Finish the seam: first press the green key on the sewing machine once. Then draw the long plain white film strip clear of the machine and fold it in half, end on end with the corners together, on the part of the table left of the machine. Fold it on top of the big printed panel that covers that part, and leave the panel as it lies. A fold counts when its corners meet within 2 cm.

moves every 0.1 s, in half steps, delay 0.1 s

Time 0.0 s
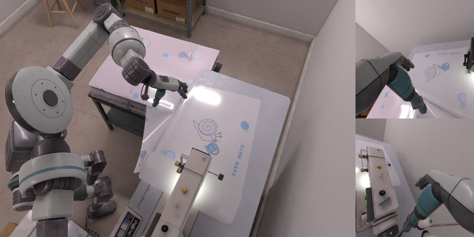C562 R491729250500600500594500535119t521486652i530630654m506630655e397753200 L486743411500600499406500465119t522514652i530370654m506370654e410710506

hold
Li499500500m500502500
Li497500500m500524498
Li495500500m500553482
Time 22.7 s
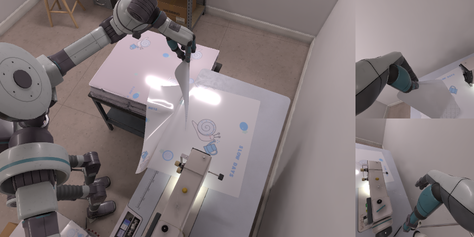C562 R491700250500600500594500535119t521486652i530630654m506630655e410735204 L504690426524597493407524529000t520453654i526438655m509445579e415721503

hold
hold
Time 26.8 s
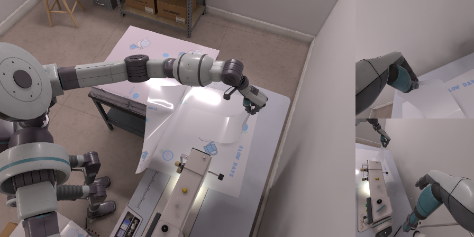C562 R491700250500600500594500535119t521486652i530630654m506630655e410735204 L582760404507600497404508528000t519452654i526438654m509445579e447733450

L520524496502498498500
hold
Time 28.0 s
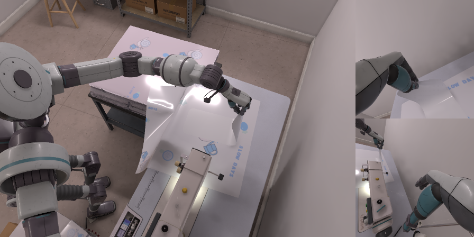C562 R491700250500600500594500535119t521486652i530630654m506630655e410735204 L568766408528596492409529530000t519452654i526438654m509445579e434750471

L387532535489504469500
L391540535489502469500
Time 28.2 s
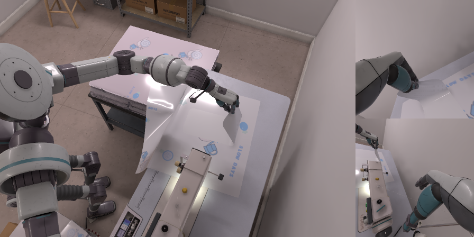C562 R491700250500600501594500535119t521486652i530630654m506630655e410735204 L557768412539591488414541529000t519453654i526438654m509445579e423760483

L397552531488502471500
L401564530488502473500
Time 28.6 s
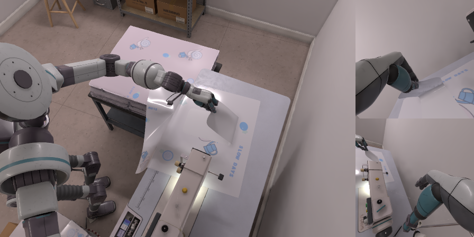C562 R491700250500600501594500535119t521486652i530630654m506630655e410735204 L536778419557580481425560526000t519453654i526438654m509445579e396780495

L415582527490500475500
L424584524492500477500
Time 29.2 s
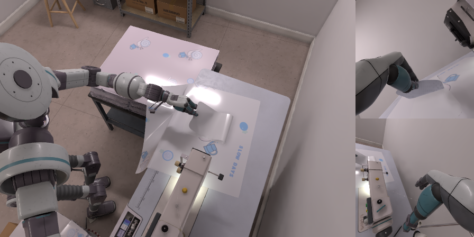C562 R491700250500600500594500535119t521486652i530630654m506630655e410735204 L516799425573564476439577521000t519452654i526438654m509445579e361803494

L502500500
L500500502500500500500
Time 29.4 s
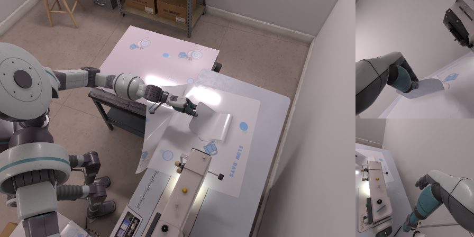C562 R491700250500600500594500535119t521486652i530630654m506630655e410735204 L516799425573564476439577521000t519452654i526438654m509445579e359804493

hold
hold
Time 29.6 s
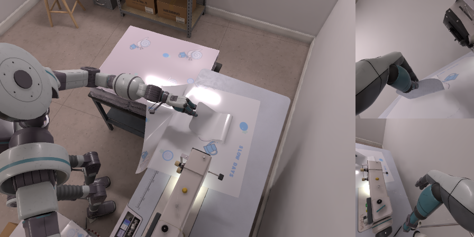C562 R491700250500600500594500535119t521486652i530630654m506630655e410735204 L516799426573564476440577521000t519452654i526438654m509445579e359804493

L490520503
L478540504
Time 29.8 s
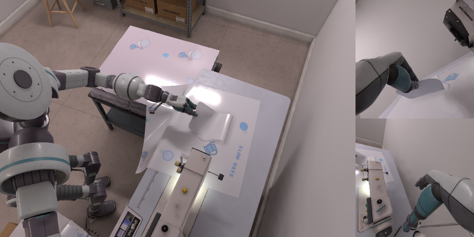C562 R491700250500600500594500535119t521486652i530630654m506630655e410735204 L516799426573564476440577521000t519452654i526438654m509445579e359804493

L467554505500498500500
L467552505
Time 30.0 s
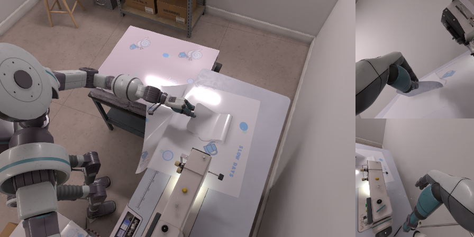C562 R491700250500600500594500535119t521486652i530630654m506630655e410735204 L513805426573564476439577521000t519452654i526438654m509445579e356806493

L474544504500498502500
L484530505
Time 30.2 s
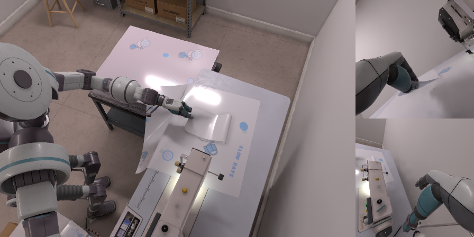C562 R491700250500600500594500535119t521486652i530630654m506630655e410735204 L509810427573564477439577520000t519452654i526438654m509445579e351808491

L492514501
hold
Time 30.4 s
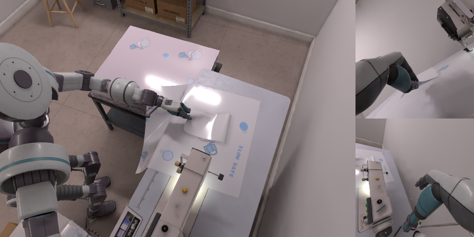C562 R491700250500600500594500535119t521486652i530630654m506630655e410735204 L508812427573564477439577520000t519452654i526438654m509445579e349809490

L500500500
hold
hold
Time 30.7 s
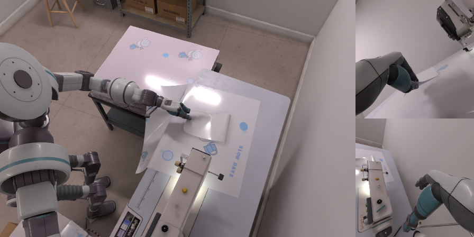C562 R491700250500600500594500535119t521486652i530630654m506630655e410735204 L508813427573564477439577520000t519452654i526438654m509445579e348809490

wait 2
L496502502
L492502503498498500500
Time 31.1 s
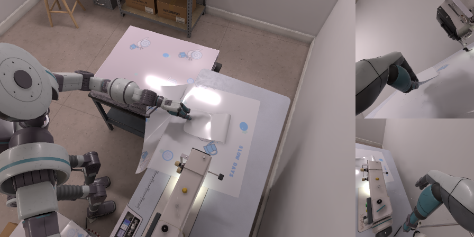C562 R491700250500600500594500535119t521486652i530630654m506630655e410735204 L508813427573564477439576520000t519452654i526438654m509445579e348809490

hold
hold
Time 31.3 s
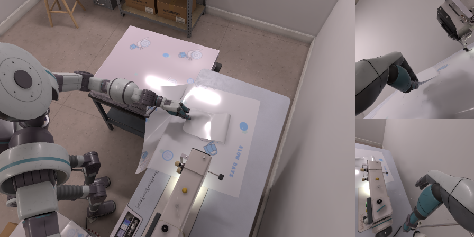C562 R491700250500600500594500535119t521486652i530630654m506630655e410735204 L507813428573564477439577519000t519452654i526438654m509445579e347810490

hold
hold
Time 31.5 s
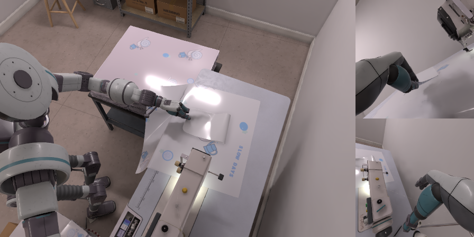C562 R491700250500600500594500535119t521486652i530630654m506630655e410735204 L507813428573564477439577519000t519452654i526438654m509445579e347810490

Lt504484495i502513495m500500501
Lt503494497i500501498m500501505
Lt502506499i498488500m500500507
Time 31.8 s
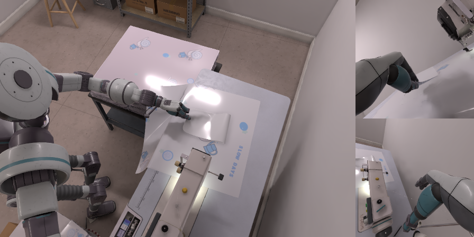C562 R491700250500600500594500535119t521486652i530630654m506630655e410735204 L507813428573564477439577519000t519452654i526438654m509445579e347810490

Lt503511500i498484501m500502510
Lt503512501i498484501m500501509
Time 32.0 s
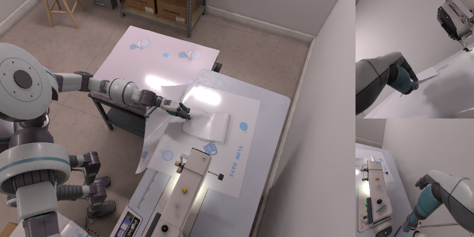C562 R491700250500600500594500535119t521486652i530630654m506630655e410735204 L507813428573564477439577519000t520454653i525432654m509445585e347810490

Lt501507500i499492500m500500503
Lt500502500m500499503
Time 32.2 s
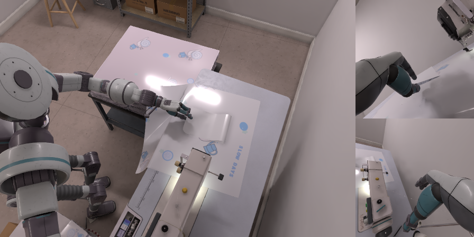C562 R491700250500600500594500535119t521486652i530630654m506630655e410735204 L507813428573564477439577519009t522463653i523421655m509447591e347810490

hold
hold
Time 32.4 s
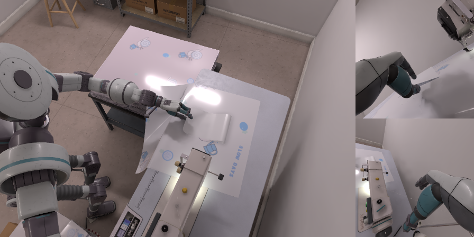C562 R491700250500600500594500535119t521486652i530630654m506630655e410735204 L507813428573564477439577519010t522464653i523420654m509446592e347810490

hold
L477498506t500502500i500498500
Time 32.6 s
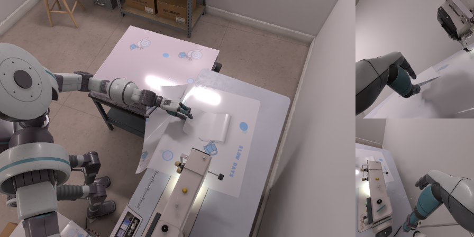C562 R491700250500600500594500535119t521486652i530630654m506630655e410735204 L507813428573564477439577519010t522464653i523420654m509446593e347810490

L455494512502502500500t499506500i499494500
L444486515t500509500i499491500
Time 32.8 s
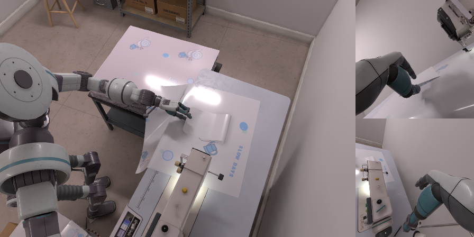C562 R491700250500600500594500535119t521486652i530630654m506630655e410735204 L504813429573564477438576519012t522464653i523419654m509446593e345810490

L448476518502502502500t500511500i499490500
L450454516501500508500t500511500i499490500
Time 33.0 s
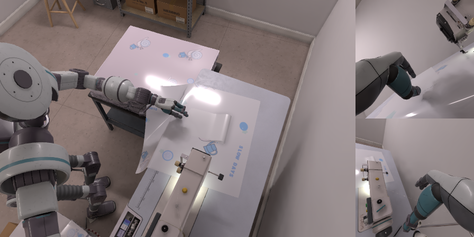C562 R491700250500600500594500535119t521486652i530630654m506630655e410735204 L498811430573565477439576520021t521470653i522413654m509446593e340808493

L456426516503500512500t500510500i499491500
L465406513505500514500i499494500e506422573
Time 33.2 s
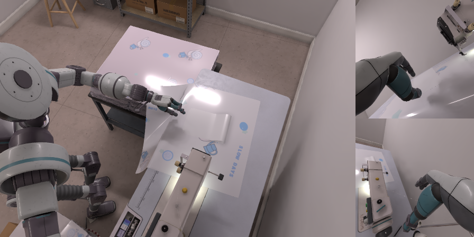C562 R491700250500600500594500535119t521486652i530630654m506630655e410735204 L493805432571567477436574520031t521477653i522407654m509446593e336805497

L473396512507500517500e526410576
L483392509506500521500e542408572
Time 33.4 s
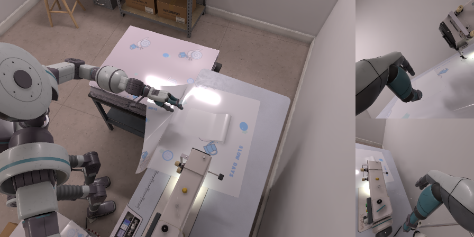C562 R491700250500600500594500535119t521486652i530630654m506630655e410735204 L489795434567571479432570522037t521481653i521403654m509446593e336798504

L490392503506502523500
L494404501504502518500
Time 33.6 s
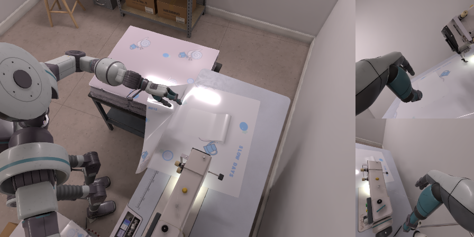C562 R491700250500600500594500535119t521486652i530630654m506630655e410735204 L488785434562576481427565523038t521482653i521402654m509446593e340789511

L496424502503500514500
L496458502501500508500
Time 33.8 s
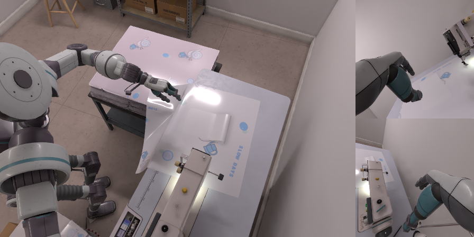C562 R491700250500600500594500535119t521486652i530630654m506630655e410735204 L487775435557580482424560525038t521482653i521402654m509446593e346780516

hold
L500500500
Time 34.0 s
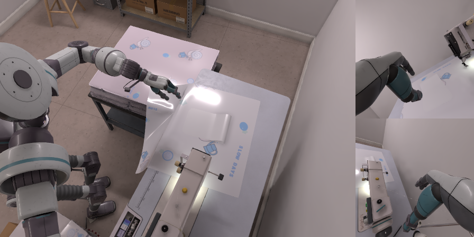C562 R491700250500600500594500535119t521486652i530630654m506630655e410735204 L486772435555582483422558525038t521482653i521402654m509446593e349777518

L502500500500500500500
hold
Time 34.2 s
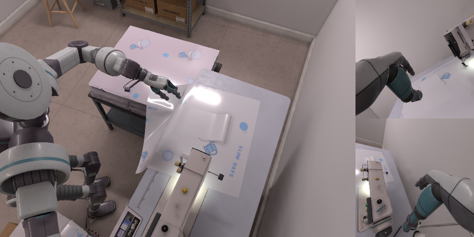C562 R491700250500600500594500535119t521486652i530630654m506630655e410735204 L486772435555582482422558525038t521482653i521402654m509446593e349777518

hold
hold
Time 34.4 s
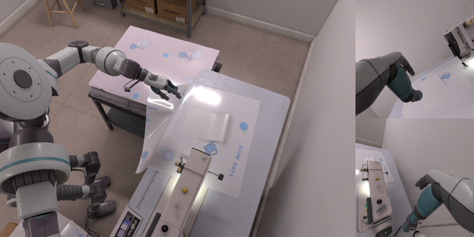C562 R491700250500600500594500535119t521486652i530630654m506630655e410735204 L486772435555582483422558525038t521482653i521402654m509446593e349777518

hold
hold
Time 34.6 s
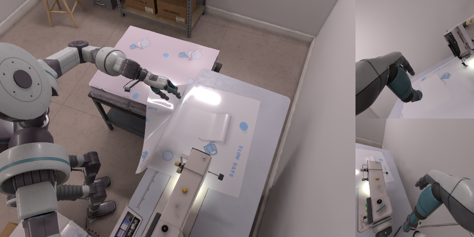C562 R491700250500600500594500535119t521486652i530630654m506630655e410735204 L486772435555582483422558525038t521482653i521402654m509446593e349777518

hold
hold
